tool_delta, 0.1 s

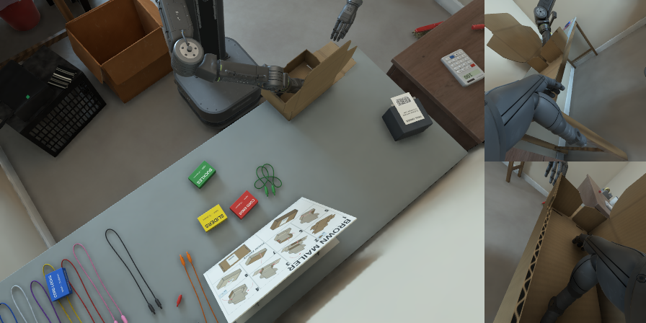R 204 1162 697, 1 100 0, 93 -1 37, 81, tips 12 -32 89, 18 110 89, 3 113 89, -11 111 88, -26 105 70. L 419 1180 1012, -12 97 -21, 46 24 85, 81, tips 12 11 103, 18 -90 104, 3 -91 104, -11 -91 101, -23 -86 87. Base. Camera 1939, 1 94 33, 100 -1 0

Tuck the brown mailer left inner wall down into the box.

R500499505501500500500t500500500i500499500m500498502r500500500l500500500 L496507529509500500500t500517490i500482488m500485490r500485491l498484487 B500500500
